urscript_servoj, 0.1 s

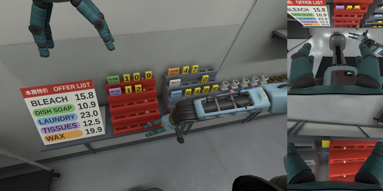R joints 92 59 -123 130 53 -54 -13, 395 -171 889, 29 15 -95, -13 98 12, 112, tips 18 -94 113, 19 94 113, -19 94 113, -19 -94 113. L joints 153 15 -123 78 -31 98 -41, 418 68 1319, 0 0 -100, 0 -100 0, 112, tips 19 66 131, 19 -66 131, -19 -66 131, -19 66 131. Torso joints 753. Base. Head -11 49. Camera 130 -17 1451, 65 -13 -75, -20 -98 0
servoj([1.6127, 1.0309, -2.1525, 2.2616, 0.9194, -0.9374, -0.2348]) # right
rq_move(0) # right
set_thumb([0.018, -0.094, 0.113]) # right
set_index([0.019, 0.094, 0.113]) # right
set_middle([-0.019, 0.094, 0.113]) # right
set_ring([-0.019, -0.094, 0.113]) # right
servoj([2.6714, 0.2558, -2.1394, 1.3543, -0.5345, 1.7024, -0.7235]) # left
rq_move(0) # left
set_thumb([0.019, 0.066, 0.131]) # left
set_index([0.019, -0.066, 0.131]) # left
set_middle([-0.019, -0.066, 0.131]) # left
set_ring([-0.019, 0.066, 0.131]) # left
set_torso([0.753])
set_base([0.000, 0.000, 0.0000])
set_head([-0.2006, 0.8489])

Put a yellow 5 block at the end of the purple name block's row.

servoj([1.6235, 0.9259, -2.1209, 2.1459, 1.1434, -1.0497, -0.2377]) # right
set_ring([-0.019, -0.095, 0.112]) # right
set_base([0.000, 0.000, 0.0003])
set_head([-0.2002, 0.8468])
